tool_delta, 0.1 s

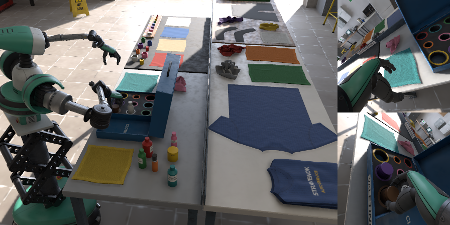R -329 1135 1648, 3 100 -1, 68 -1 74, 38, tips 15 17 124, 24 70 125, 6 71 125, -10 43 56, -22 42 51. L -390 1007 1989, 1 100 0, -99 1 -11, 66, tips 15 -6 125, 23 -88 126, 6 -87 126, -10 -40 66, -22 -39 59. Base. Camera 2002, 0 58 81, 100 0 0

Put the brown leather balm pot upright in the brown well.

R499499503501500500485t500509499i499496499m500496499r500500500l501500500 L500499500500500500501t500500500i500500500m500500500r500500500l500500500 B500500500
